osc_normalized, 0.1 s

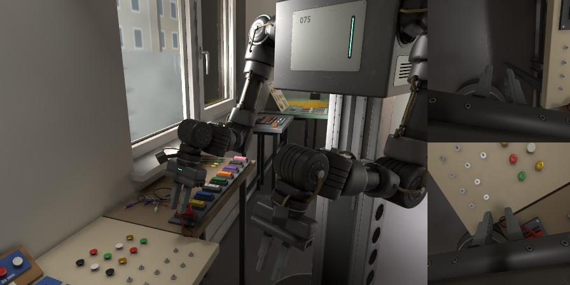R 530 -158 847, 32 0 -95, 20 -98 7, 22. L 526 166 846, 30 -6 -95, 21 -97 13, 22. Base. Camera 897 482 1235, -59 -76 -27, -79 62 -2

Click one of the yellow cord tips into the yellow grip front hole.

[0.000, 0.000, 0.000, 0.000, 0.000, 0.000, 0.60, 0.000, 0.000, 0.000, 0.000, 0.000, 0.000, 0.60, 0.000, 0.000, -0.009]
